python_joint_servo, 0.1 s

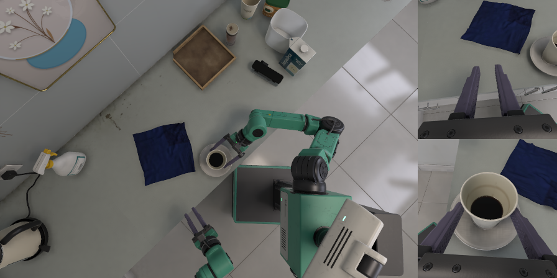R joints -49 33 38 127 -90 57 -57, 357 -235 59, 60 51 -62, 65 -76 0, 80. L joints 55 46 -51 116 -116 63 12, 465 -11 153, 50 -55 -67, -74 -67 0, 25. Torso joints 748. Camera 401 -214 1148, 0 -9 -100, -100 -3 0
right.servo_j([-0.857, 0.582, 0.663, 2.218, -1.578, 1.003, -0.993])
right.gripper.move(0.080)
left.servo_j([0.957, 0.806, -0.893, 2.030, -2.029, 1.105, 0.201])
left.gripper.move(0.025)
torso.move(0.748)

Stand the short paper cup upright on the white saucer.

right.servo_j([-0.900, 0.497, 0.820, 2.262, -1.503, 1.135, -1.037])
left.servo_j([0.957, 0.806, -0.893, 2.028, -2.029, 1.105, 0.200])
